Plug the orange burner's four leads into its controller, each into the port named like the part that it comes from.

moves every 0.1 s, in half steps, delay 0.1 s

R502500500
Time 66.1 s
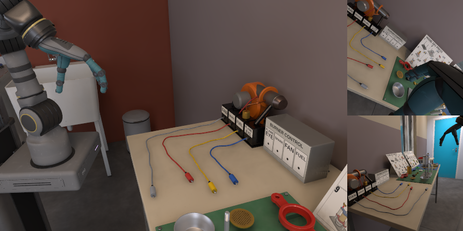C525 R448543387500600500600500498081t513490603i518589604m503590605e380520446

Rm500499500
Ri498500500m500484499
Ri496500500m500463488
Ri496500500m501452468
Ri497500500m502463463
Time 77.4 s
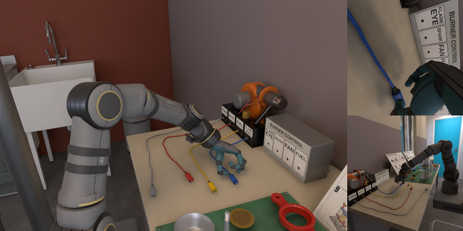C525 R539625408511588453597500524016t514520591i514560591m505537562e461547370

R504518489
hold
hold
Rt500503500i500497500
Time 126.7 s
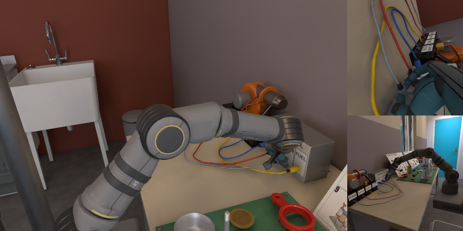C525 R576620417546588512475500597005t516526590i517550591m506538552e493559361

hold
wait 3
R506498499t501514494i501487492m500500501
R508498498t502521488i503481486
Rt502523486i503479484
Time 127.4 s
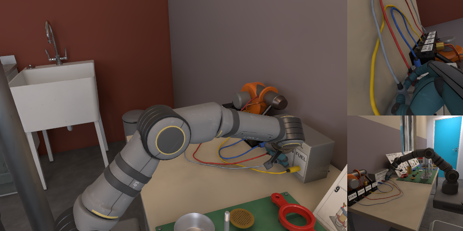C525 R577620417546588512475500597005t516526590i517549591m506538553e493559361

Rt502524486i503478484
hold
Rm500500499
hold
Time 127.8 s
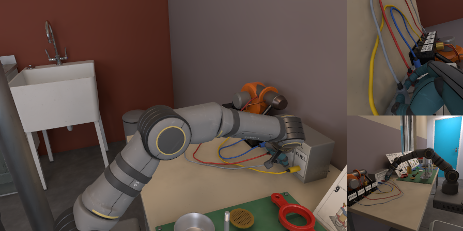C525 R577620417545588512474500597005t516527591i516550592m506538553e493559361

hold
R509500496500498500500
R512498491499494502500
R516498490499492502500
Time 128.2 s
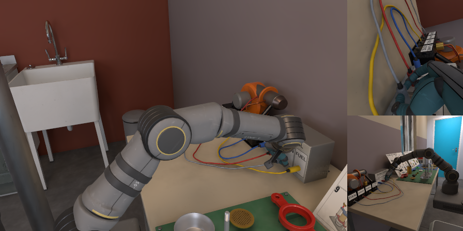C525 R577620417545588512473500596005t516527591i516550592m506538552e494560361

R520498491499494502500
R523500493
R525500492
R525502492
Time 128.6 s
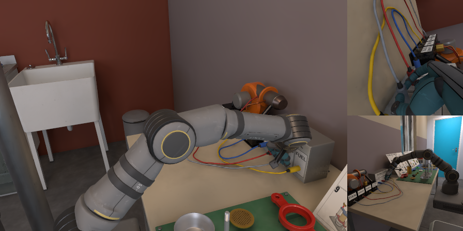C525 R578619417543589513470500595004t517527591i516550592m506538552e496562362

hold
hold
R515500492
R509500494
R504500493
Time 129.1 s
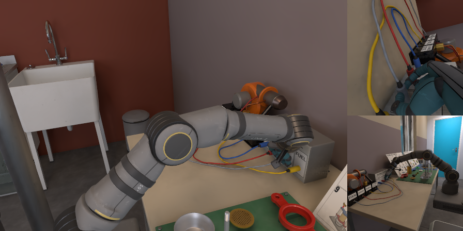C525 R579619417543589513469500595004t517528591i516551592m506538552e497562362

R499500494
R499500494
hold
hold
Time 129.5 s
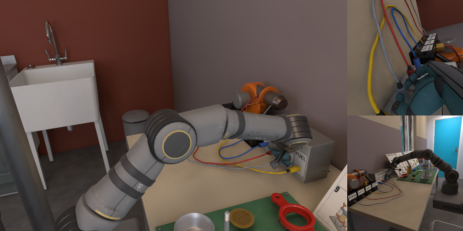C525 R578619417544589513470501595004t517528591i515551593m506538552e496561361

R500498498500500500500
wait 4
Rt501513493i503486492
Rt501500500i500499500
Rt500499500i500501500
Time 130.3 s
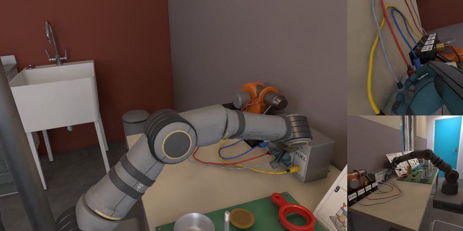C525 R578619417544589513470501595004t516528591i515551593m506538552e496561361

Rt500498500i500502500
R501500498t500498500i500502500
Rt500497500i500503500
Rt499495500i500505499m500499504
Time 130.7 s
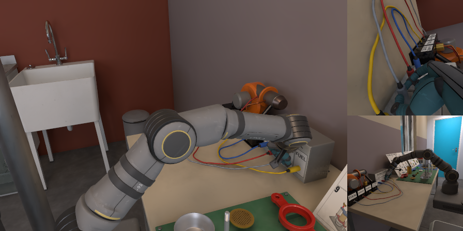C525 R578619417544589513470501595009t517524591i515554593m506538552e496561361

Rt498497499m500498506
Ri500502499m500499507
Rm500500505
R498492499t499500500m499501504
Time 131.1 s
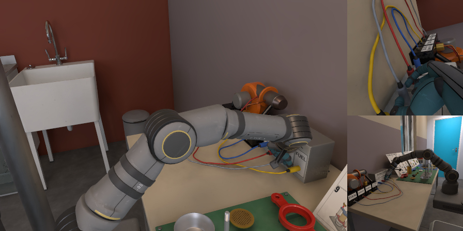C525 R578619417544589513470501595012t515522590i515557592m506536559e496561361

R490480494i500499500
R482464492
R475446489m500500501
R467430489t499494500i499506499
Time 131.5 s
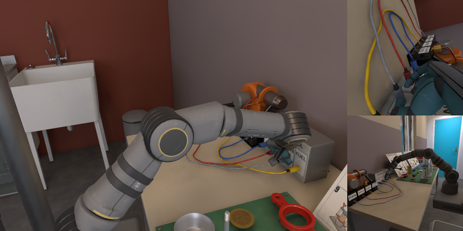C525 R576615416544589513470500595012t514522590i515556592m505537562e493558360

R460412487t499489501i498511499
R454398486t499488502i498513501
R451388485t499491501
R454390486
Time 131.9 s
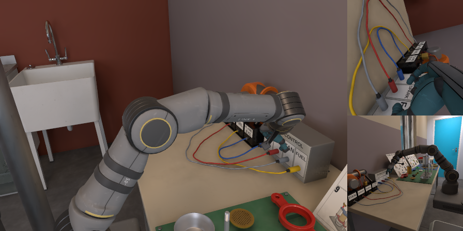C525 R569599414544589513470500595030t513510592i513569592m505537562e485551357

R458398485
R464418488t500499500
R475440489
R485464495
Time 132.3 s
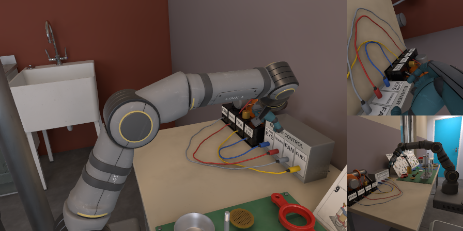C525 R562584412544589513470501595032t513508592i513570593m505537562e479547355

R493482497
hold
hold
hold
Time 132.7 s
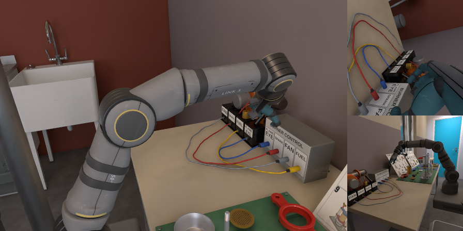C525 R561582412544589513470501595033t513508592i513570593m505537562e478547355

hold
hold
hold
hold
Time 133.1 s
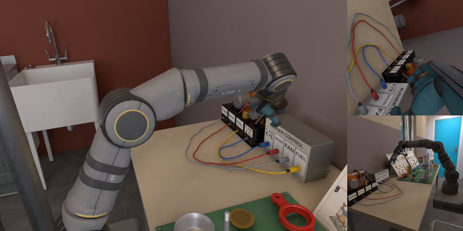C525 R561582412544589513470501595033t513508592i513570593m505537562e478547355

hold
hold
hold
hold
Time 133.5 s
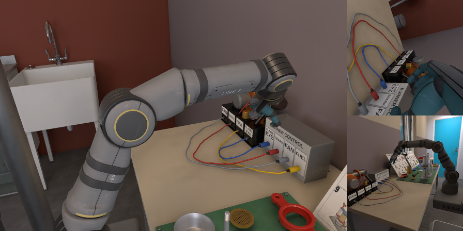C525 R561582412544589513470501595033t513508592i513570593m505537562e478547355

done
